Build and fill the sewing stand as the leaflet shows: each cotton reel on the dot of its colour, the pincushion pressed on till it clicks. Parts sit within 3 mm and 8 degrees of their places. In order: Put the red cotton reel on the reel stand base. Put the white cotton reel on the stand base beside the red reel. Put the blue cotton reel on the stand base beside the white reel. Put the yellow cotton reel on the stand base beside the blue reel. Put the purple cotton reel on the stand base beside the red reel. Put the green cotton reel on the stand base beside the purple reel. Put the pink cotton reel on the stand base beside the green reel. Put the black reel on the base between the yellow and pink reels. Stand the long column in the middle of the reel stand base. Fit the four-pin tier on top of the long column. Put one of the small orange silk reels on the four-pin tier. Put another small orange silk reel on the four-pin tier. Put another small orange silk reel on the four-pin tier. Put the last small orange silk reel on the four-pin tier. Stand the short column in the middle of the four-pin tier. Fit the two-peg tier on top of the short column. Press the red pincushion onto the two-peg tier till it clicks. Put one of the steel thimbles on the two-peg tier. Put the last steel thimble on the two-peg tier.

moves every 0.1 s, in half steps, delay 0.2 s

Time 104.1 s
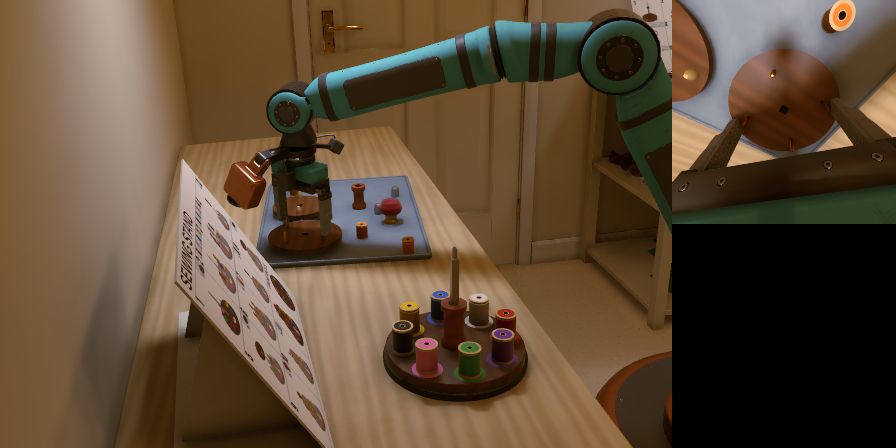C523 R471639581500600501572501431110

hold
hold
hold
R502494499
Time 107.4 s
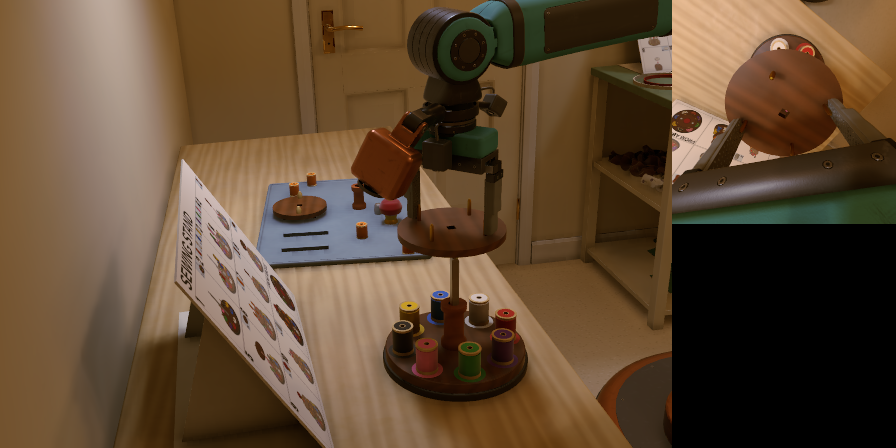C523 R528598478500600500580500439104

hold
R503496501
R503502501
R503512501
R501520502
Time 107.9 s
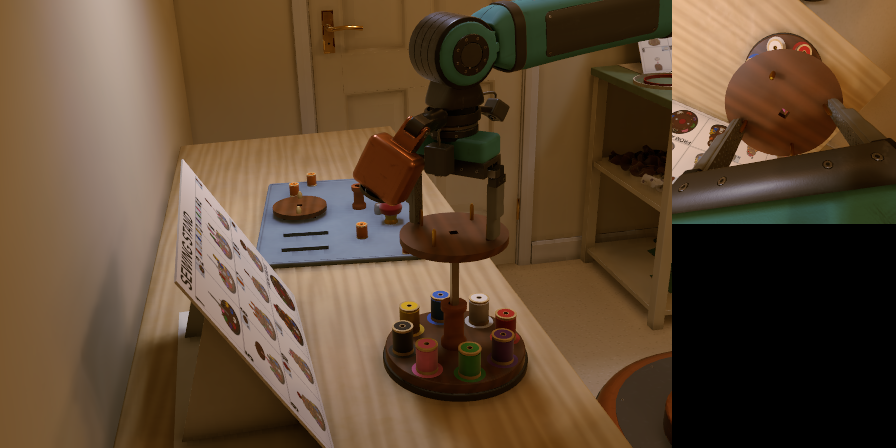C523 R529599477500600500580500439104

R501524502
R500526500
R502526499
R503528501
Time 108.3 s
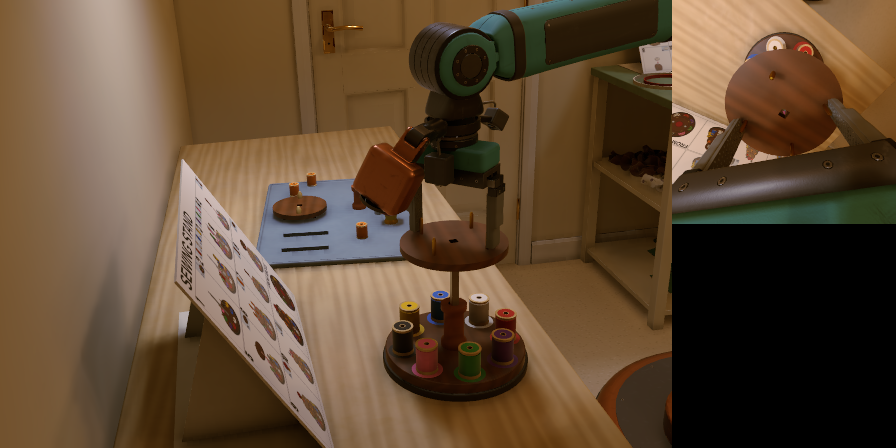C523 R528602478500600500580500439104

R503532501
R503546501
R500560500
R500564500
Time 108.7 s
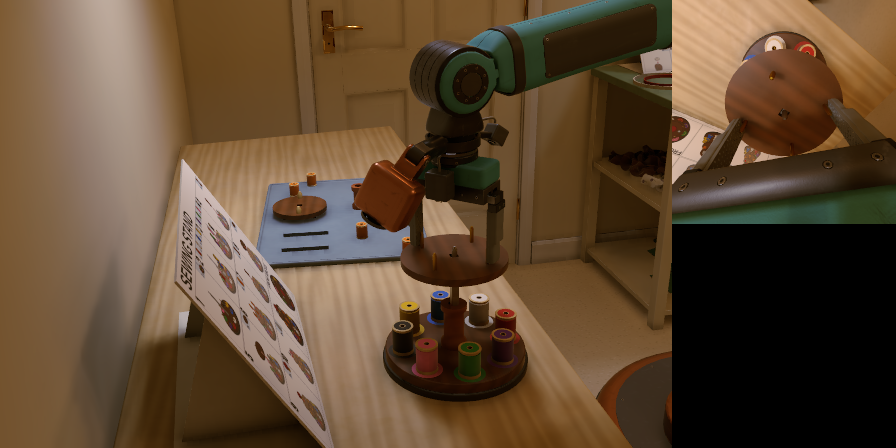C523 R529608478500600500580500439104

R501560502
R501546502
R501532502
R500518500
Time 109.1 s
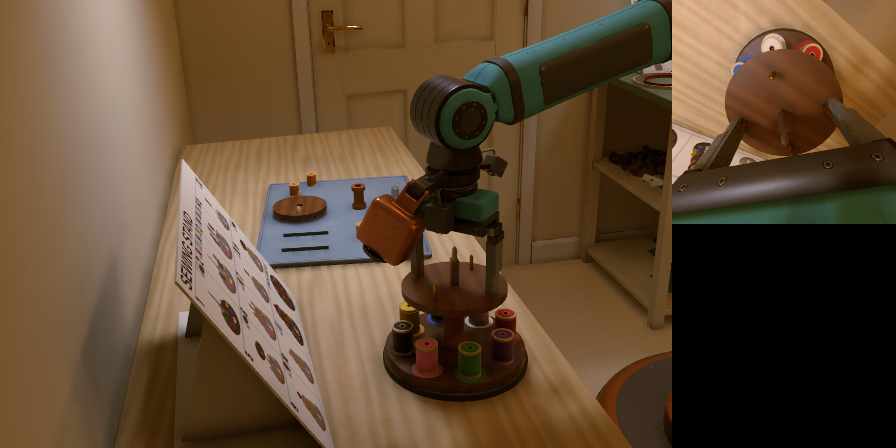C523 R529619478500600500580500439104

hold
hold
hold
R500498500501500502510
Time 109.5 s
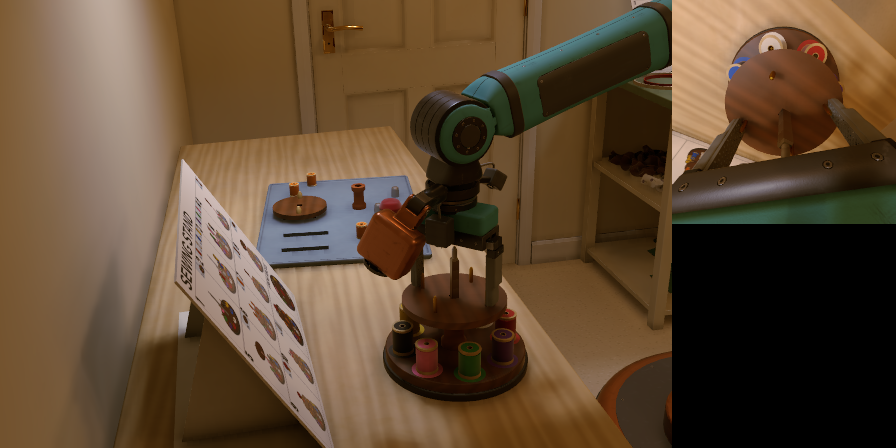C523 R529623477500600500580500439104

hold
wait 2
R503492501
R503474501
R503456505
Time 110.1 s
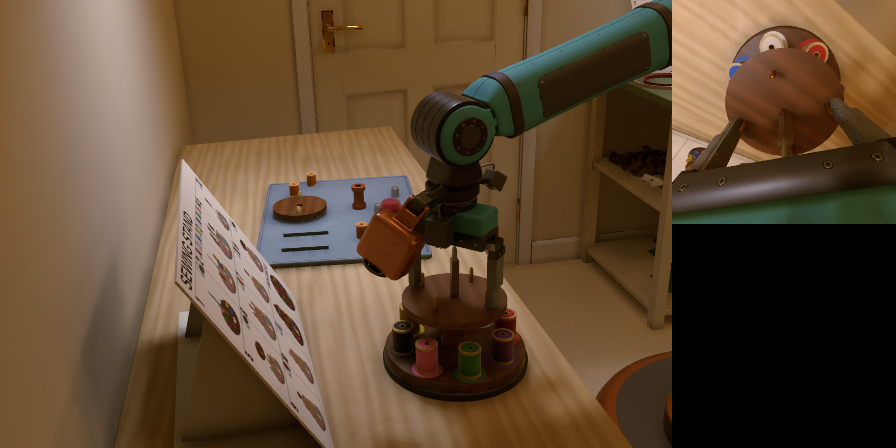C523 R528623477500600501580501439110

R500448525500502500500
R498452551500504500500
R493468585500510500500
R491484611500514500460
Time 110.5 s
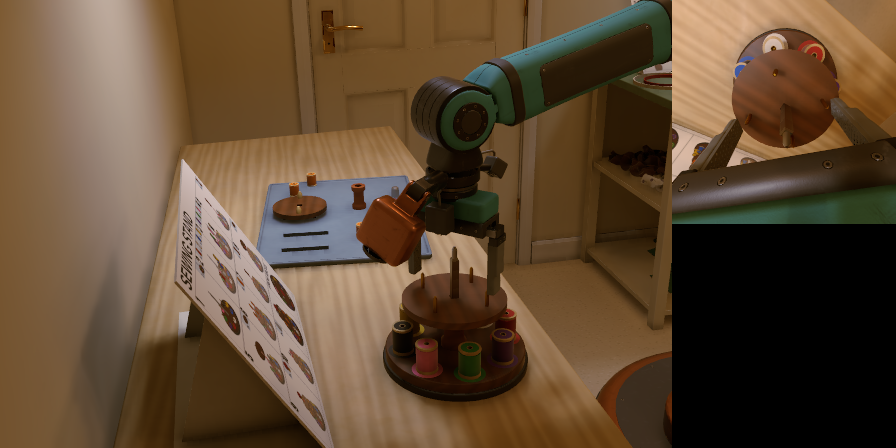C523 R528617479500600501580501439110

R491500627500518500460
R489508633500518500460
R489514633500518500460
R489520633502518499473
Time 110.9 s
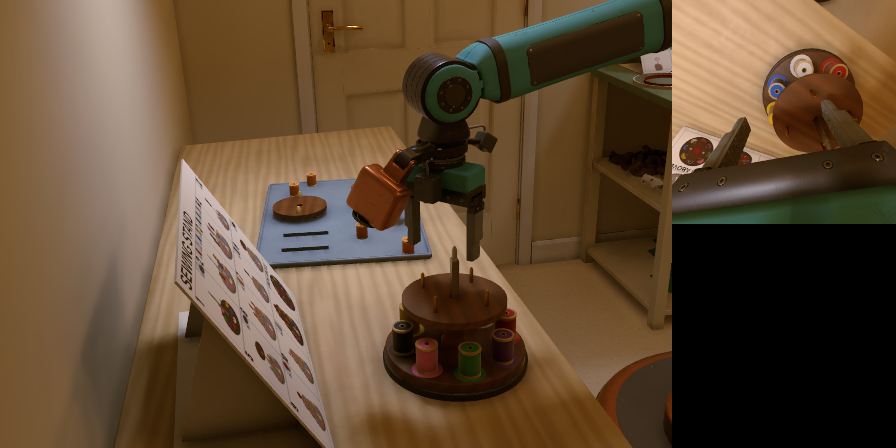C523 R527614496500600500575500434078

R491526632503518501500
R490528630503518501500
R492530629501518502500
R489534628503518501500
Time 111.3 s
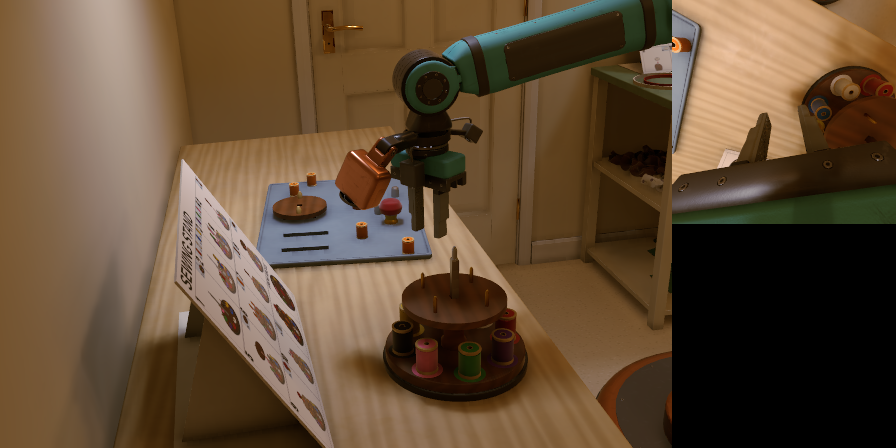C523 R524617519500600500567499426035

R491540627502518499500
R490544626503518501500
R491550620503518501500
R492554608503516501500
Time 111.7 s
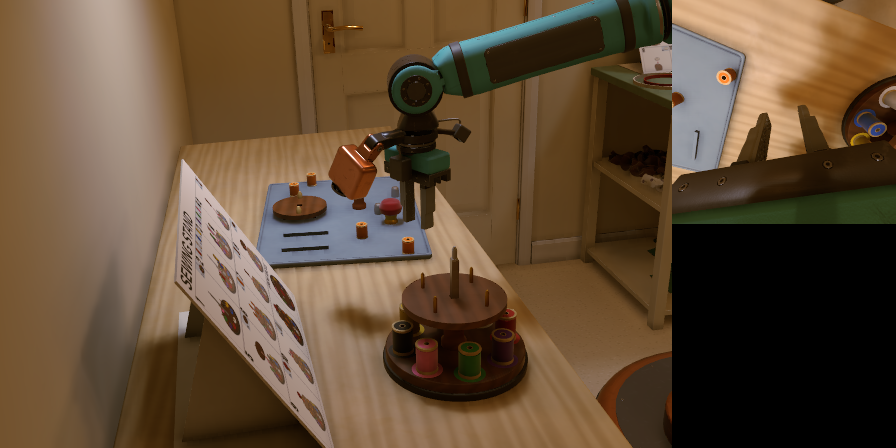C523 R522623541500600500558500419035

R495554580
R498546551
R500528525
hold
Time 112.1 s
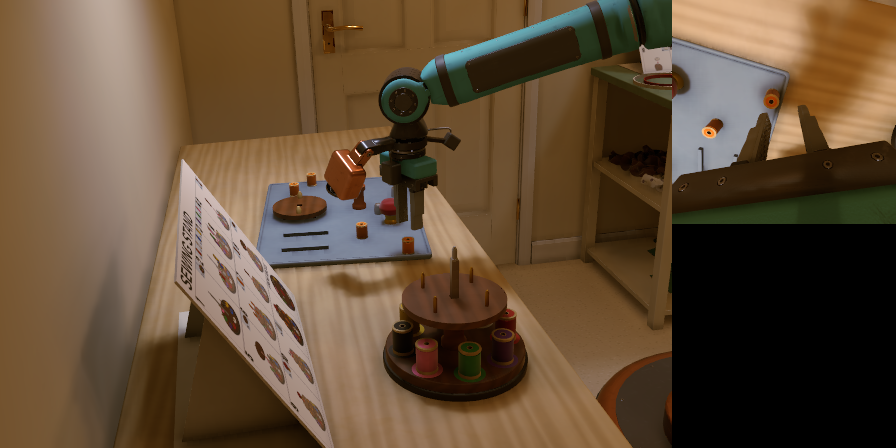C523 R520632560500600500550500414035

hold
R502498499500502500500
hold
hold
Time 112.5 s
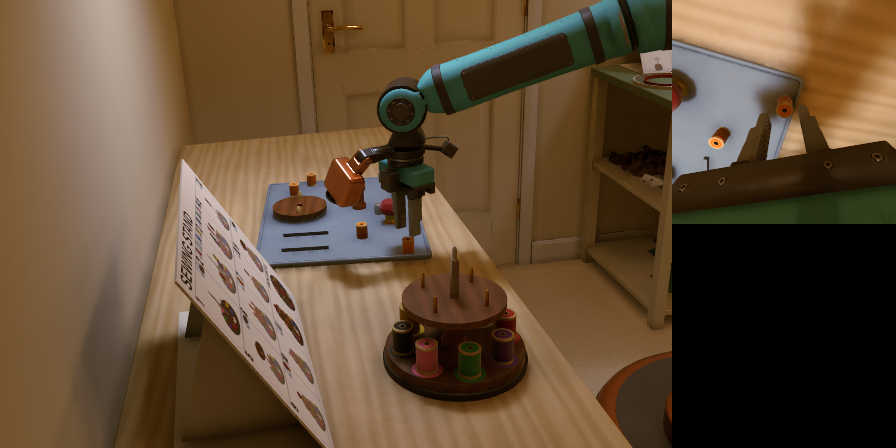C523 R520636563500600500550500413035

R504500498
R504510498
R504520498
R502530499
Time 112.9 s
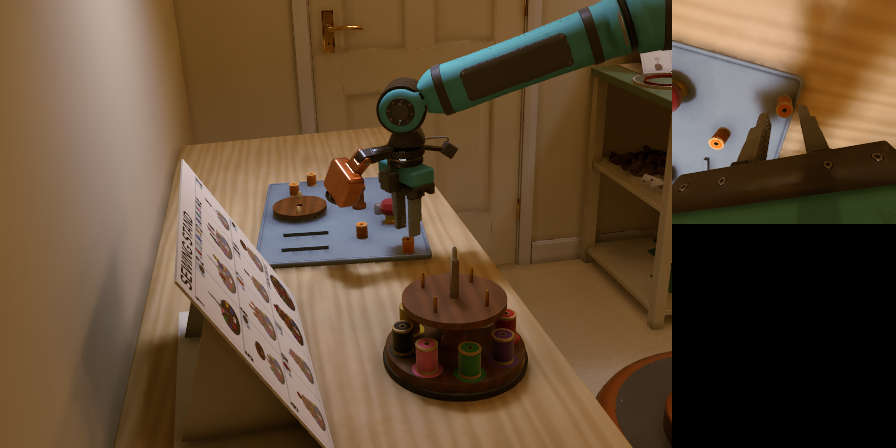C523 R520636563500600500549500413035

R502532499
R502526499
R502518499
hold
